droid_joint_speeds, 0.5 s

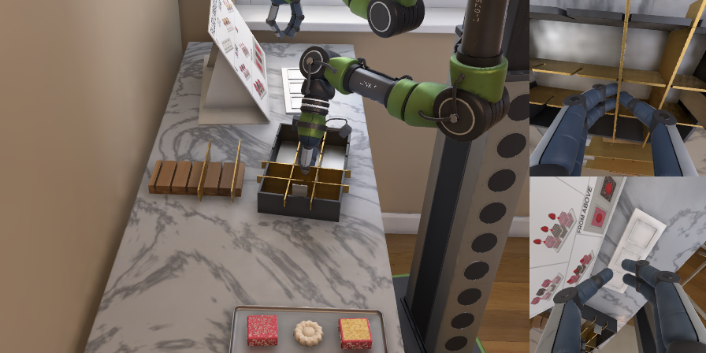R joints 64 -12 120 41 -103 103, 278 -457 1021, 0 0 -100, -91 -42 0, 12, tips 0 -15 145, 12 14 146, -12 14 146. L joints -52 -11 101 -31 -105 -58, 299 19 904, 5 -12 -99, 31 94 -10, 0, tips 0 9 144, 12 -6 146, -12 -6 146. Torso joints 806. Base. Camera 535 1150 1725, -10 -80 -59, -99 13 0

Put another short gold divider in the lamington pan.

[0.00, 0.00, 0.00, 0.00, 0.00, 0.00, 0.91, 0.000, 0.000, 0.000, 0.000, 0.000, 0.000, 0.000, 0.000, 0.000, 0.01, 0.00, 0.10, -0.02, -0.08, -0.06, 0.93, 0.000, 0.009, 0.001, 0.000, -0.014, 0.001, 0.000, -0.016, 0.001, 0.000, 0.000, 0.000, 0.000]
